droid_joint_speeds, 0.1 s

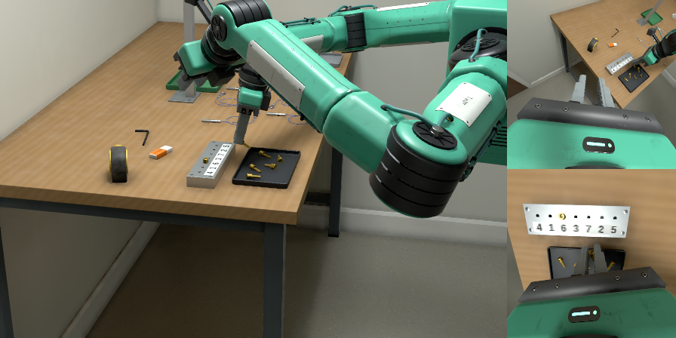R joints 75 23 -80 100 66 -88 -125, 597 -16 867, 22 8 -97, 33 -94 0, 11. L joints 74 85 -54 120 -78 57 0, 547 360 1110, 60 -49 -63, -59 -80 5, 22. Torso joints 570. Camera 9 1623 1534, 29 -87 -39, -95 -32 1

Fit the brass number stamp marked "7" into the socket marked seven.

[-0.05, 0.10, -0.07, 0.25, -0.58, 0.30, 0.19, 1.00, 0.00, 0.00, 0.00, 0.00, 0.00, 0.00, 0.00, 0.80, 0.000]
